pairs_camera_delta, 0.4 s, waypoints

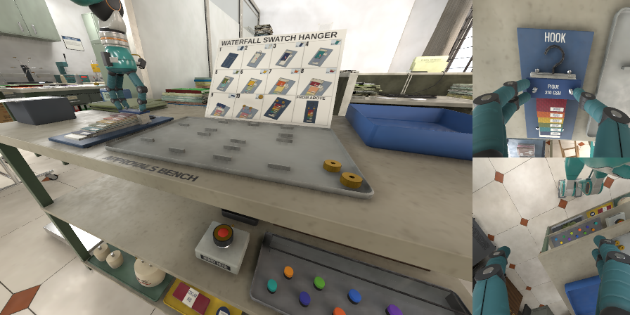R 308 -57 -150, 0 90 45, -74 -30 60, 126, tips 0 -75 146, 12 74 147, -12 74 147. L -321 -161 484, -2 90 44, 93 18 -32, 67, tips 0 43 146, 12 -41 147, -12 -41 146. Base. Camera 138, 0 -89 -45

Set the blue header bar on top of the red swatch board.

R: position x=+0 y=+0 z=+1 rotation rx=+0.6 ry=-0.1 rz=+0.2 index index_x=+0 index_y=+0 index_z=+0 | L: position x=+0 y=+0 z=+0 grip=+43 thumb thumb_x=+0 thumb_y=+27 thumb_z=+1 index index_x=+0 index_y=-29 index_z=+1 middle middle_x=+0 middle_y=-25 middle_z=+2 | base forward=+0 left=+0 turn_left=+0.0
